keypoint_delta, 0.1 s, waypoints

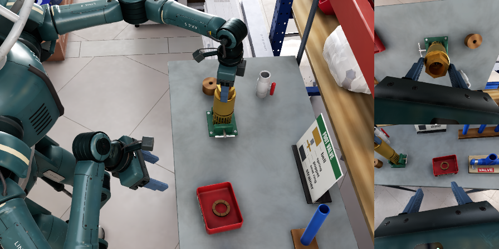R -65 869 523, 59 79 19, 31 0 -95, 70. L 120 908 829, 1 100 0, 23 0 97, 61. Camera 1071, 1 79 61, 100 -1 0

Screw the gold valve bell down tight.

R500500500500500500500500500 L499500497445500496549501507
